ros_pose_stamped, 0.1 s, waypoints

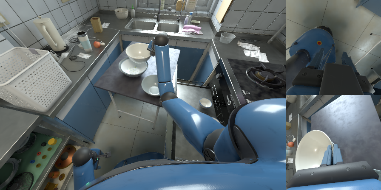R 769 -269 523, 69 -7 -72, -47 -79 -39, 8. L 230 222 196, 2 0 -100, 97 -26 2, 60. Base. Head -15 53. Camera 103 -19 947, 58 -16 -80, -26 -97 0
right_pose: {position: {x: 0.7693, y: -0.2688, z: 0.5231}, orientation: {x: -0.873, y: 0.309, z: -0.365, w: 0.091}}
right_gripper: {position: 0.0083}
left_pose: {position: {x: 0.2304, y: 0.2218, z: 0.1963}, orientation: {x: 0.792, y: 0.610, z: 0.007, w: 0.005}}
left_gripper: {position: 0.0601}
base: {forward: 0.0000, left: 0.0000, turn_left: 0.000}
head: {pan: -0.261, tilt: 0.925}

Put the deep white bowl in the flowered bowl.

right_pose: {position: {x: 0.7771, y: -0.2207, z: 0.5229}, orientation: {x: -0.879, y: 0.285, z: -0.366, w: 0.110}}
right_gripper: {position: 0.0000}
left_pose: {position: {x: 0.2301, y: 0.2218, z: 0.1967}, orientation: {x: 0.792, y: 0.610, z: 0.007, w: 0.006}}
base: {forward: 0.0007, left: -0.0001, turn_left: 0.001}
head: {pan: -0.256, tilt: 0.926}
